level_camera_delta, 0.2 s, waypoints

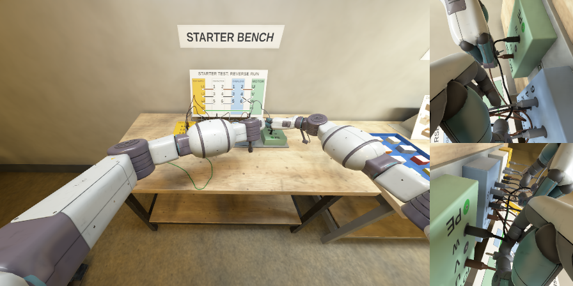R 335 503 738, -17 39 91, -99 -8 -15, 0, tips 24 44 133, 27 69 136, 9 56 79. L 189 492 681, -31 54 79, -91 7 -41, 11, tips 24 -36 133, 26 -81 135, 9 -54 93. Base. Head 0 43. Camera 622, 0 68 73, 100 0 0

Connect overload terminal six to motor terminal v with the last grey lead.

R501502500499501501500t501513494i503488492m500500500 L500500500500500500501t500500500i500500500m500500500 B500500500 E501500
